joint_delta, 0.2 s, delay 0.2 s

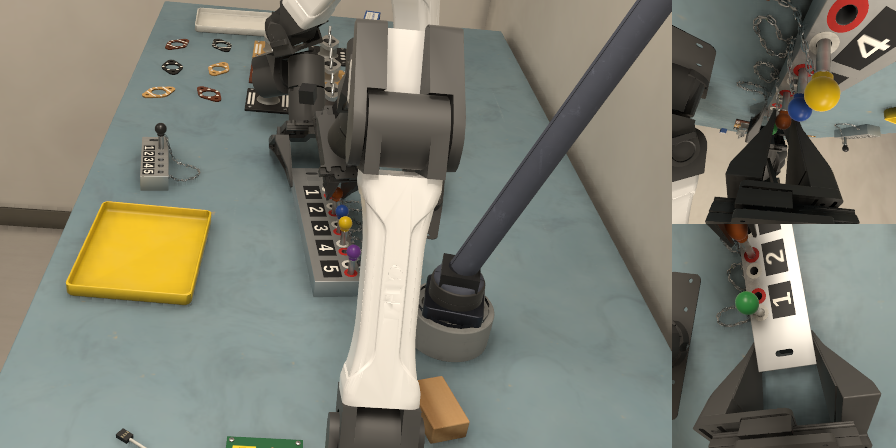R joints -26 12 133 62 66 39, 223 -275 19, -19 54 -82, 95 32 -1, 60. L joints 79 25 95 21 99 12, 174 -183 59, 28 -58 -76, 90 44 0, 19. Camera 65 788 649, 9 -83 -55, -98 -17 10

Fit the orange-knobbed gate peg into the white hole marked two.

R500500500500500500495 L500500488516499499487
